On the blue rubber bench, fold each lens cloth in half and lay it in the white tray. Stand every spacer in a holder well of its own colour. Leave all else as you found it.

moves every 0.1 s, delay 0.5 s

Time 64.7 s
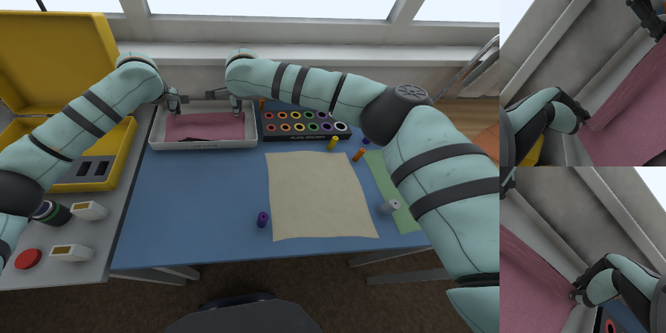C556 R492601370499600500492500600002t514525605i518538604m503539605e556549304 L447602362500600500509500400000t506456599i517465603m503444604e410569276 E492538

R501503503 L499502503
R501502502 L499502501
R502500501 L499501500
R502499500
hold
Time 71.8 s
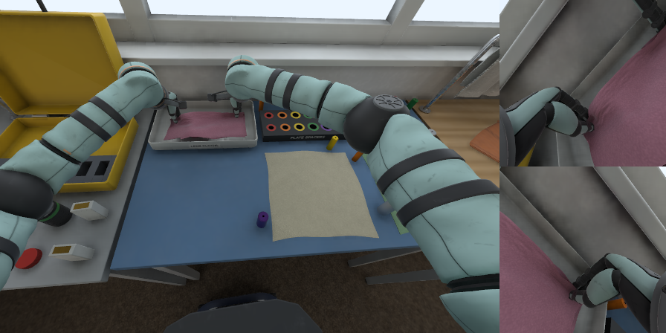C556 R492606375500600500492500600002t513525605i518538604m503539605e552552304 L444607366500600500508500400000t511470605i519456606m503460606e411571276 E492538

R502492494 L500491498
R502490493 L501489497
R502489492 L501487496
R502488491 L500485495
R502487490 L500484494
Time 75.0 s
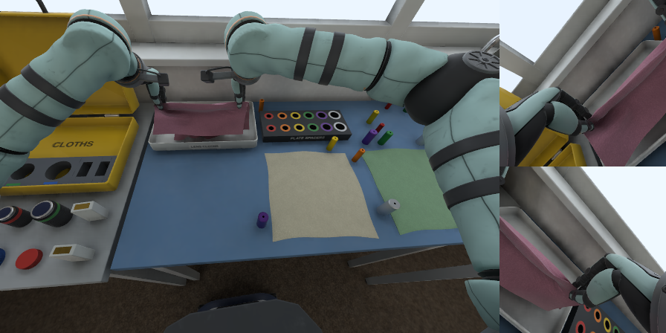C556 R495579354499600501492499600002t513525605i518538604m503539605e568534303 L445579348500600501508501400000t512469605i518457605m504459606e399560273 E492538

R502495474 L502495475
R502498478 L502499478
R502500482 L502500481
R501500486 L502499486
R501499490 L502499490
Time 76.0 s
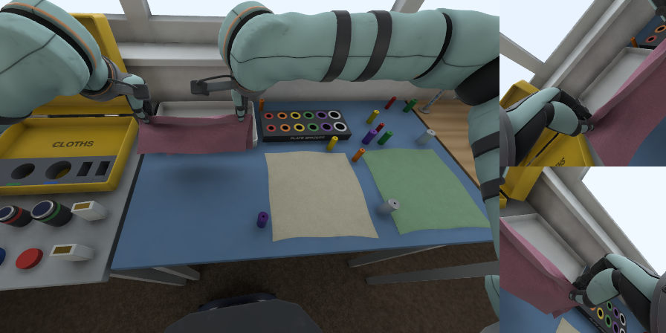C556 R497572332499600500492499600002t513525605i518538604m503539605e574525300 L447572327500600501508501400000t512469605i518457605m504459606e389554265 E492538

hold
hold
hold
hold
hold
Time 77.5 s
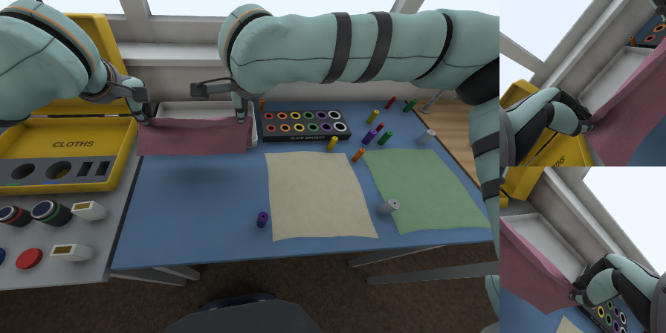C556 R496573333499600500492500600002t513525605i518538604m503539605e573525300 L446573327500600500508500400000t512469605i518457605m504459606e389554265 E492538

R497511515 L497511515
R499510517 L499509517
R500508518 L500507518
R500507518 L500507518
R501507519 L501507518
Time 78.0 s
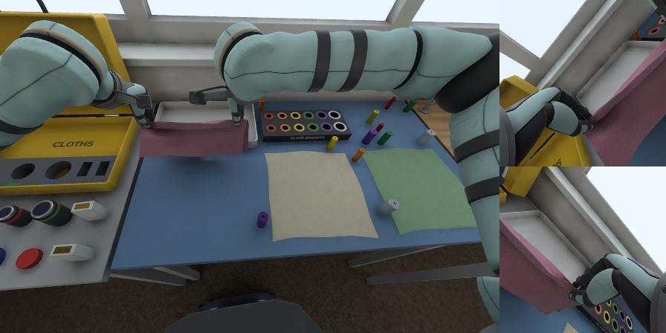C556 R494579337500600500492500600002t513525605i518538604m503539605e571530302 L444580331500600500508500400000t512469605i518457605m504459606e389559265 E492538

R501507518 L501508518
R501509517 L501509518
R501510517 L501509517
R501511516 L501510516
R501511516 L501511516
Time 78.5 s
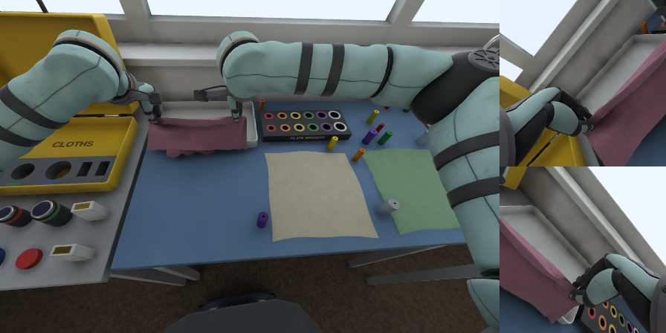C556 R493585348500600500492500600002t513525605i518538604m503539605e568536303 L443585342500600500508500400000t512469605i518457605m504459606e394563268 E492538

R502512516 L502512515
R502512515 L502511515
R501511514 L501511514
R501511512 L501510512
R501510511 L501510511
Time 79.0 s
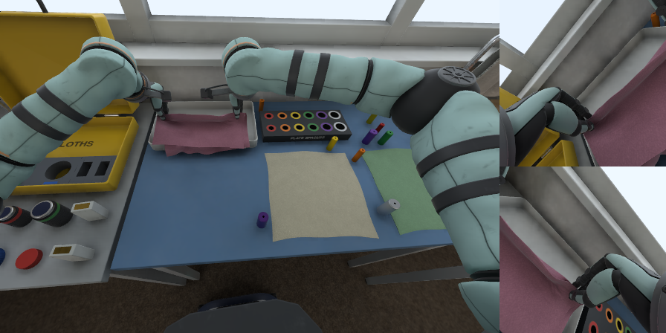C556 R493591358500600500492500600002t513525605i518538604m503539605e565542304 L443592352500600500508500400000t512469605i518457605m504459606e400566272 E492538

R501509510 L501509511
R501508509 L500508510
R501508508 L501508508
R501507508 L501507507
R501506507 L501506506
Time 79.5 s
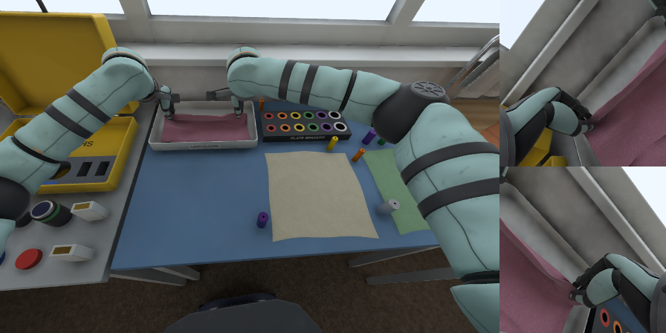C556 R494599366500600500492500600002t513525605i518538604m503539605e561547304 L444599360500600500508500400000t512469605i518457605m504459606e406569275 E492538

R501505505 L500505505
R501504504 L500504505
R500503504 L501503504
R500502503 L501502503
R500501502 L500501502
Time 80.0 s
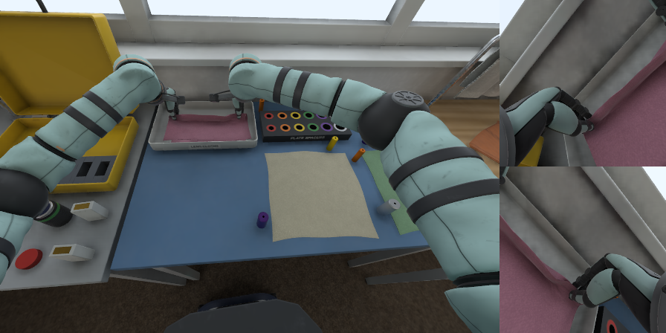C556 R494604371500600500492500600002t513525605i518538604m503539605e557551304 L444604366500600500508500400000t512469605i518457605m504459606e411570277 E492538

hold
hold
hold
hold
hold
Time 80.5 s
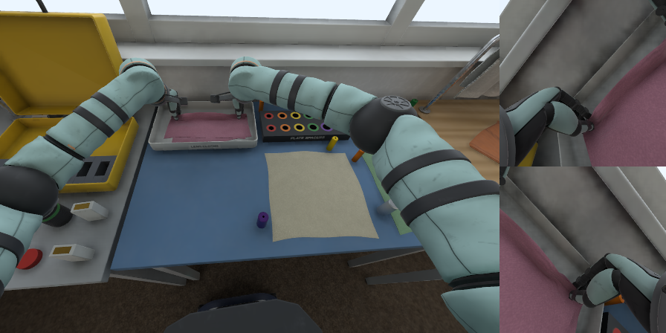C556 R494606374500600500492500600002t513525605i518538604m503539605e555553304 L444607368500600500508500400000t512469605i518457605m504459606e413570278 E492538

L500498498
R501498498
hold
L500498499
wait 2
L500499498
L500499497500499500500
L501499496
L501499496500498500500
L501499495
L501499494500498500500
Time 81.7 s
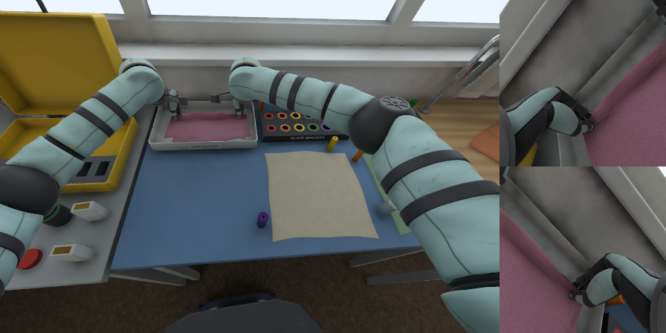C556 R494606374500600500492500600002t513525605i518538604m503539605e555553304 L444607368500600500508500400000t512469605i518457605m504459606e413570278 E492538

L501498494500497500500
L501498494500498500500
L501499494500498500500
L502499494500498500500
L501499494500498500500
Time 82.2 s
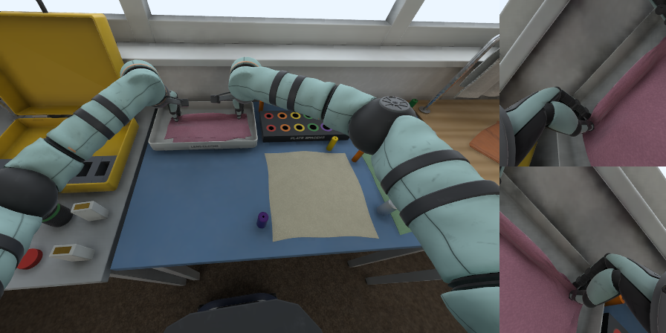C556 R494606374500600500492500600002t513525605i518538604m503539605e555553304 L444607367500600500511500401000t512469605i518457605m504459606e412571277 E492538

L501498494500498500500
L501498495500498500500
L501499496500498500500
hold
L501498498
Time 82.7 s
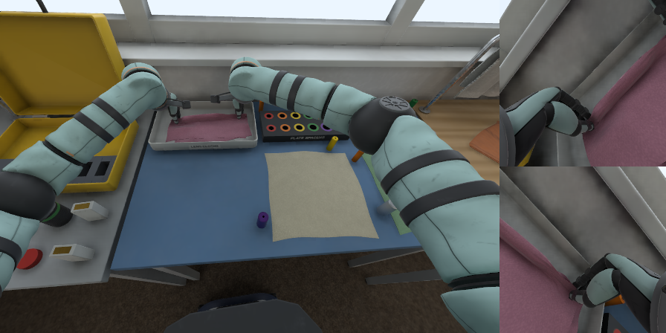C556 R494606374500600500492500600002t513525605i518538604m503539605e555553304 L444607364500600500515500401000t512469605i518457605m504459606e411572276 E492538

hold
hold
L500499498
L501499497500499500500
L501498496
L501498495500499500500
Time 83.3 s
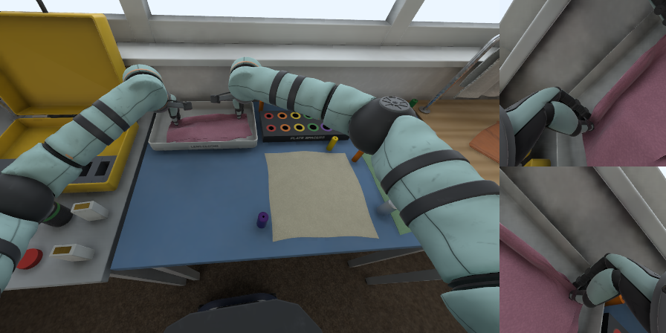C556 R494606374500600500492500600002t513525605i518538604m503539605e555553304 L445607363500600500518500402000t512469605i518457605m504459606e410572276 E492538

L501499494500498500500
L501499494500498500500
L501498495500498500500
L502498495500498500500
L502499494
L501499494500498500500
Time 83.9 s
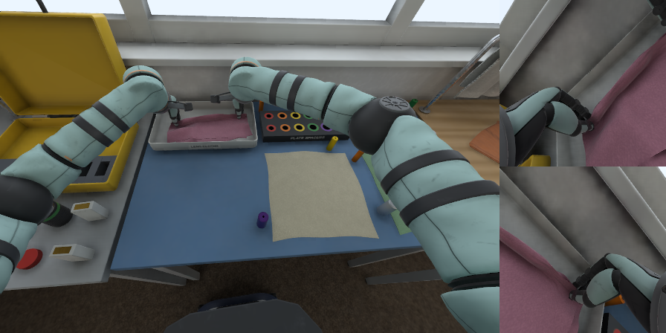C556 R494606374500600500492500600002t513525605i518538604m503539605e555553304 L445607361500600500520500402000t512469605i518457605m504459606e410573275 E492538

L502498495500498500500
L502498495500498500500
L502499494
L501499494500498500500
L501498495
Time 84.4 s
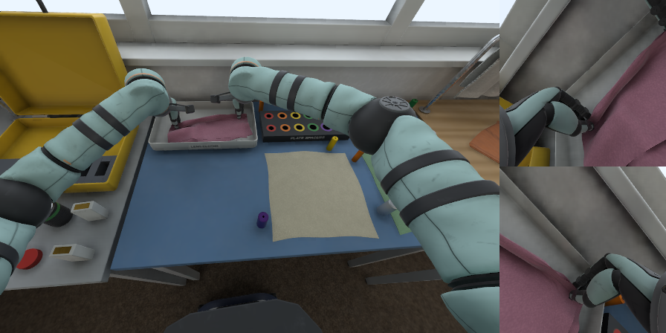C556 R494606374500600500492500600002t513525605i518538604m503539605e555553304 L445607359500600500524500403000t512469605i518457605m504459606e409574274 E492538

L501498496500499500500
L501499497
hold
hold
hold
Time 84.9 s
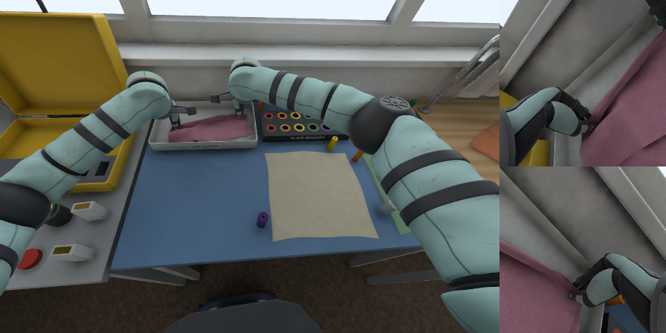C556 R494606374500600500492500600002t513525605i518538604m503539605e555553304 L446607357500600500527500404000t512469605i518457605m504459606e408574274 E492538

L501498500
L500498501
L500498501500501500500
L500497502500502500500
L499497504500503500500
L498498505
L499498505501502500500
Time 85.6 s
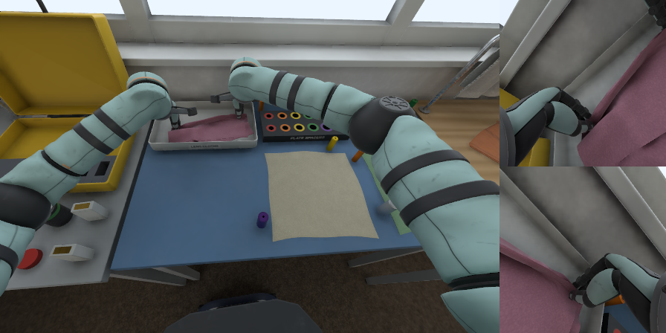C556 R494606374500600500492500600002t513525605i518538604m503539605e555553304 L446607356500600500527500404000t512469605i518457605m504459606e409574274 E492538

L499498505501503501500
L499498505500503500500
L499498505500503500500
L499498505500503500500
L498498505500503500500
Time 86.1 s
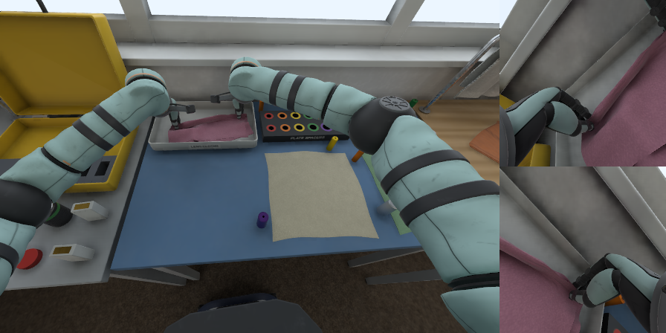C556 R494606374500600500492500600002t513525605i518538604m503539605e555553304 L446607359500600500524500403000t512469605i518458605m504459606e409573274 E492538

L499498504501503500500
L499498503501502500500
L500498502500502500500
L500498501
hold
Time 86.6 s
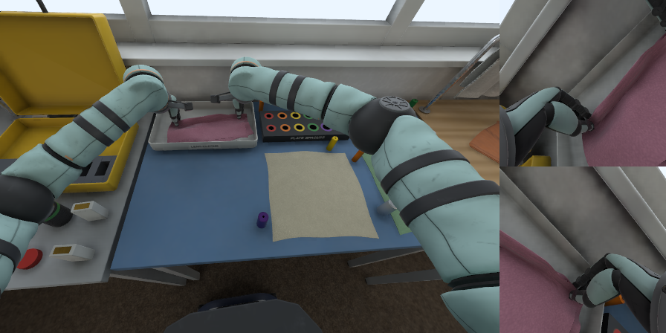C556 R494606374500600500492500600002t513525605i518538604m503539605e555553304 L445607362500600500518500402000t512469605i518458605m504459606e411572276 E492538

L501498499
hold
hold
R501498500 L500499500i499506498
R501498501t500507498i499500499m500502499 L500499501t501493497i499501499m500500498
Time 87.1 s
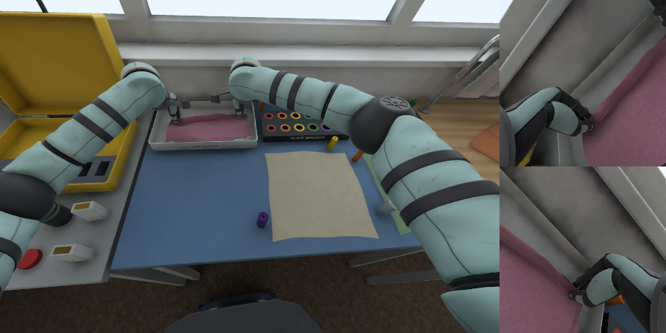C556 R494606374500600500492500600002t513525605i518538604m503539605e555553304 L444607364500600500514500401000t512469605i518458605m504459606e411572276 E492538

R500498501t499502499i500510501m500510500 L500498501t501501499i499493500m500492499
R500498501t499499500i500516502m500513501 L500497501t501507499i499488500m500485500
R500497501t499497500i500517500m501514500 L500497502t501509500i500487500m500486500
R500496502 L500497502i500491500m500491500
R501496502t500498500i500505500 L500496502t500504500i500496500
R501495503i500501500 L500495503t500501500
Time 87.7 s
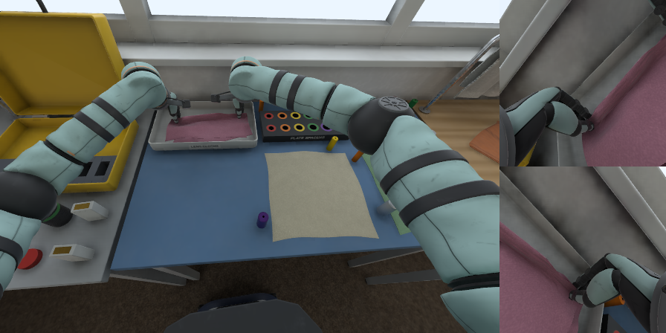C556 R494606375500600500492500600003t513525604i518540605m503542605e554553304 L444607365500600500514500401000t512469605i518456605m504457605e412571276 E492538

R501494503m500503501 L500493503
R500492502 L500491503m500501500
R500489501m499502501 L501489502
R500486500 L501487500
R501484497m500499500 L500484497
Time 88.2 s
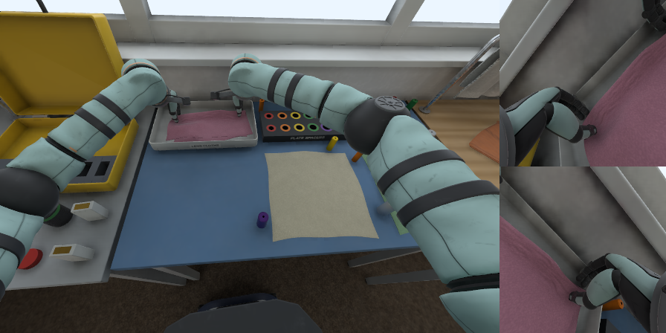C556 R494605377500600500492500600020t513523604i518556605m504554604e552552304 L444606367500600500514500401021t513477604i518444605m504444605e413570278 E492538

R501483494 L500482495
R501484493 L501484493
R501487493 L501487493
R501492495
L501497498
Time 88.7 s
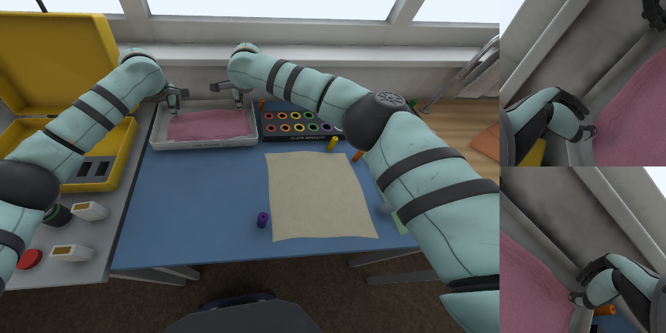C556 R494600378500600500492500600021t513523604i518555605m503557606e552550304 L444600368500600500514500401020t513477604i517444605m504445605e414567279 E492538

hold
hold
R501497498 L500497498
R501489498e494503497 L500489498e507497500
R500479498501500500500e489504492 L501479498501500500500e514491497
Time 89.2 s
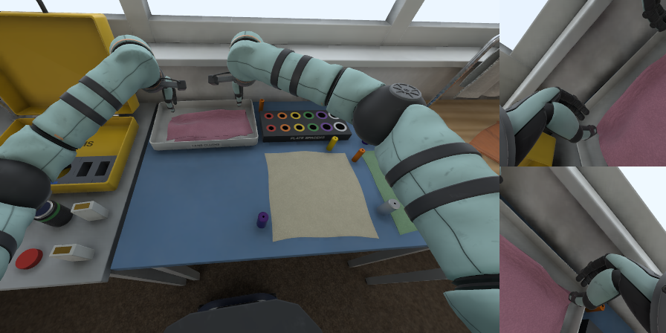C556 R494595376500600500492500600021t513523604i518555605m504556605e554547304 L444595367500600500515500401020t513477604i517444605m504445605e412566278 E492538

R501476497e484502487 L501475497e519486494
R501481497e480501485 L501480497e522485494
R501492498e478505486 L501491498e521492496
R501503499499500500500e482511491 L500501500499500500500e518502499
Re490510496 L500504501e510505501
hold
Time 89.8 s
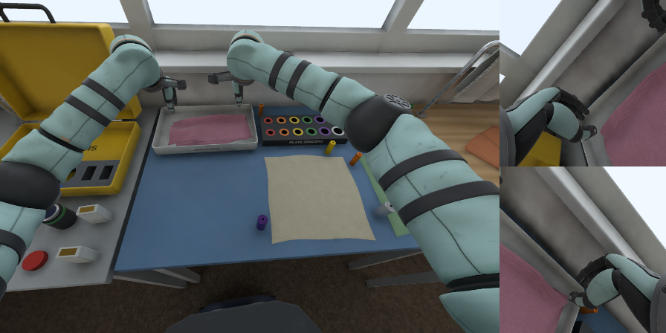C554 R493594380499600501492499600020t513523604i518555605m504556605e551554305 L443594370500600501515501401020t513477604i517444605m504445605e416569280 E492538

hold
hold
R505496493t500496500i500504500m500504500 L505496493t500504500i500497500m500496500
R511498489t500491500i500510500m500509500 L510497490t500509500i500491500m500490500
R516499486t500486500i500515500m500514500 L515498488t500514500i500486500m500485500
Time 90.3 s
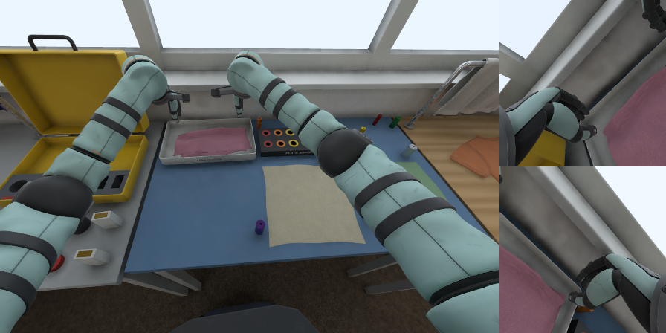C553 R493599383499600500492500600020t513523604i518555605m504556605e545564304 L443600373500600500515500401020t513477604i517444605m504445605e422574282 E492538

R520498483499501500500t500485500i500515500m500515500 L520498485500501500500t500515500i500485500m500485500
R526497478 L525498480
R531498473 L530498476499501500500t500506500
R535498470 L534498474499502500500
R538498468 L537497472
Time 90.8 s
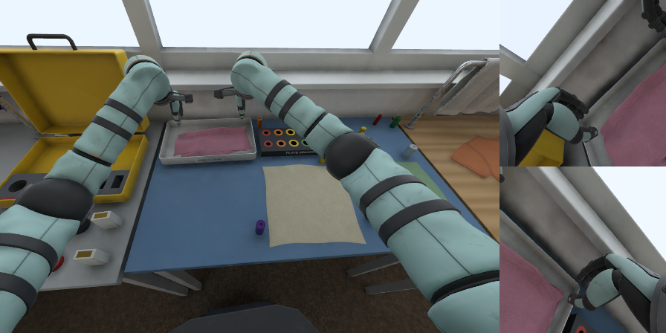C553 R496599380499600501492499600036t513516604i518564605m504563606e552567304 L447599370500600500515500401035t513484605i518436605m504436605e422577281 E492538

R538498467499501500500e543508487 L538498471499501500500
R538498467 L537498470499501500500
R538498467 L537498470499502500500
R538498467499501499500 L537497471e519507498
R539498467498501499500 L537498471499501500500e514500501
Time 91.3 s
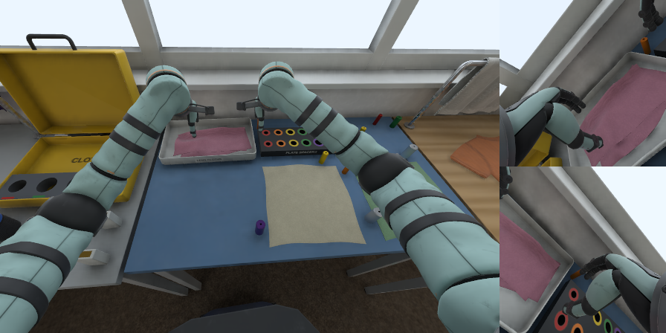C553 R514598366499600501492499600056t513505604i518574605m504574605e574577300 L464599358500600500512500401056t513495605i518426605m504426605e426585279 E492538

R539498467 L537498471499501500500e509495504
R538498467 L537498471499502500500e506489507
R538498467499501500500 L536498471e505483510
R537498467 L536498471499501499500e506477512
R537500467499501499500 L536499471499502499500e508474513
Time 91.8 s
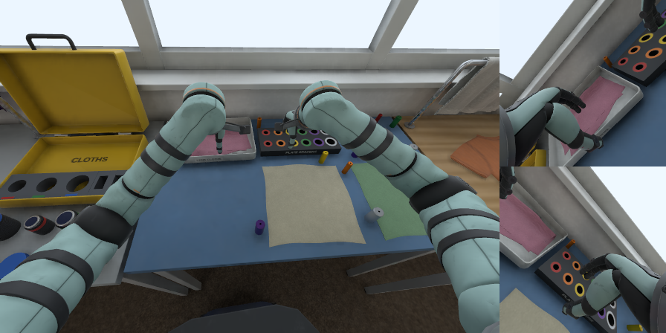C553 R535598348500600500494500600056t513505604i518574605m504574605e598578289 L485599342499600499510499400056t513495605i518426605m504426605e435590278 E492538

R536505469 L533505473e509473512
R533511472 L530512475e512482508
R527517478 L524517480499501499500e514498501
R521520483499501499500 L518520485499502499500
R515520488 L513520489
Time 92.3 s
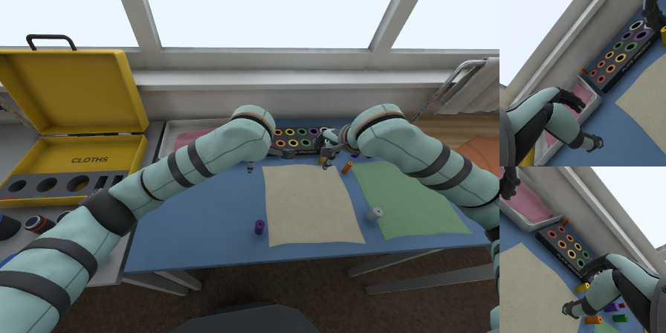C553 R556599330500600499495501600056t513505604i518574605m504574605e619572269 L505599327499600499507499400056t513495605i518426605m504426605e440580283 E492538

R510519491 L508518492
R507515493 L506514494500501500500
R505510494e499511491 L504509495
R502505497e499508496 L502504496
Re499503500 L500500498
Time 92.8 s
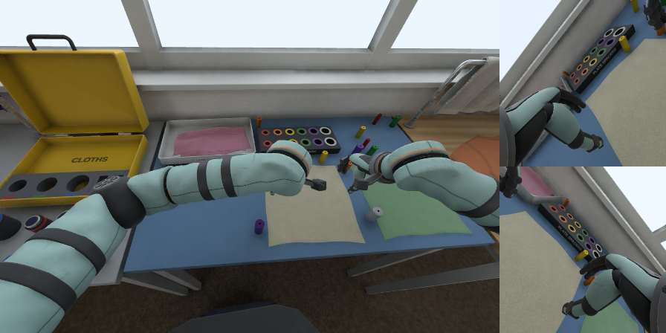C553 R570609320500600498496502600056t513505604i518574605m504574605e629571250 L518609317500600498505498400056t513495605i518426605m504426605e446579284 E492538

R499498499
hold
hold
hold
R499498500 L499498500
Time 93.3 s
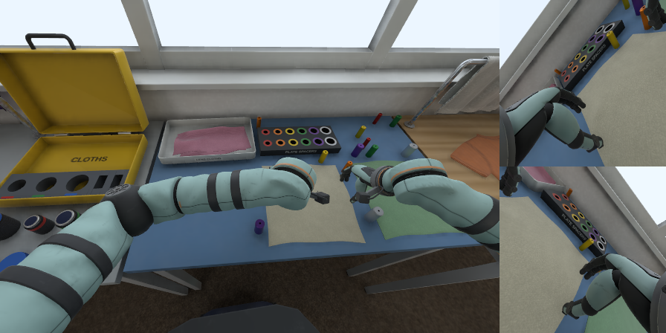C553 R572614318501600498496502600056t513505604i518574605m504574605e629574245 L520614315500600498504498400056t513495605i518426605m504426605e448581283 E492538

R498498500 L498498500
hold
hold
hold
R499502499 L499502498
R499506499 L499506498
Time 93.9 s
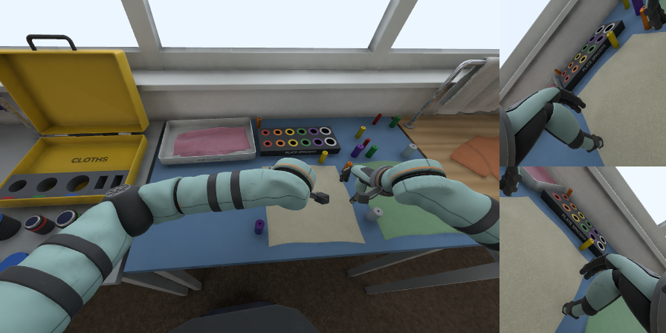C553 R572614318501600498496502600056t513505604i518574605m504574605e629574246 L520614316500600498504498400056t513495605i518426605m504426605e447581283 E492538

R499508499 L499509499
R500509499 L500509499
R500508498 L500507499
R499505499 L499505499
R499503499 L499504499
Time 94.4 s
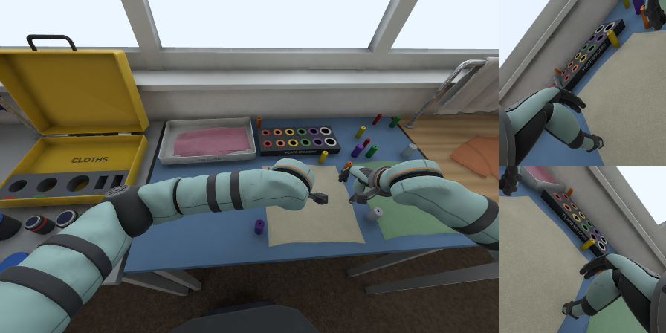C553 R572616318501600498496502600056t513505604i518574605m504574605e629576246 L520616316500600498504498400056t513495605i518426605m504426605e447582282 E492538

R499502499 L499503499
R500501497 L499500497
R500499495 L499499495
R499499492 L499499493
R499499491m500498500 L500498491
